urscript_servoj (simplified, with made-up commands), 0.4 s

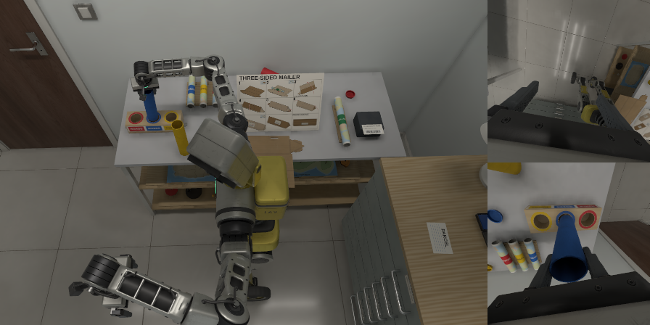R joints 103 79 -102 85 -104 83 -97, 445 -561 278, 15 -27 -95, 97 24 9, 53. L joints -1 132 29 94 136 -107 23, 328 347 553, 0 0 -100, 0 -100 0, 110. Torso joints 466. Base. Camera 32 516 1508, -1 -49 -87, -100 3 0
right: servoj([1.7937, 1.3814, -1.7807, 1.4765, -1.8173, 1.4538, -1.6909])
right: rq_move(132)
left: servoj([-0.0231, 2.2971, 0.5013, 1.6375, 2.3698, -1.8689, 0.3953])
left: rq_move(0)
set_torso([0.466])
set_base([0.000, 0.000, 0.0000])

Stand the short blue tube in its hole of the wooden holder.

right: servoj([1.7810, 1.3931, -1.7841, 1.5012, -1.8239, 1.4427, -1.6747])
right: rq_move(138)
